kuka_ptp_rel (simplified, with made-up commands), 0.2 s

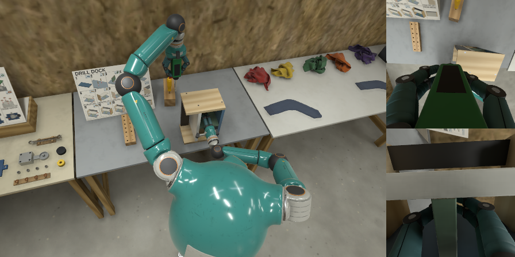R joints 62 13 -83 92 142 62 -82, 492 187 148, 85 52 -1, 0 1 100, 9, tips 0 -15 145, 12 11 146, -12 11 146. L joints 127 75 -92 73 -63 111 -31, 456 343 465, -1 -1 -100, 53 -85 1, 35, tips 0 25 145, 12 -27 146, -12 -26 146. Torso joints 489. Base. Camera -379 83 1235, 58 10 -81, 27 -96 7

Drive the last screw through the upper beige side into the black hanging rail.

R: PTP_REL {A1 -0.03, A2 0.02, A3 0.00, A4 -0.06, A5 -0.01, A6 -0.07, A7 0.07}
R: GRIP(0.0)
L: PTP_REL {A1 -0.45, A2 7.47, A3 0.41, A4 7.16, A5 -0.28, A6 0.24, A7 -0.20}
L: GRIP(19.9)
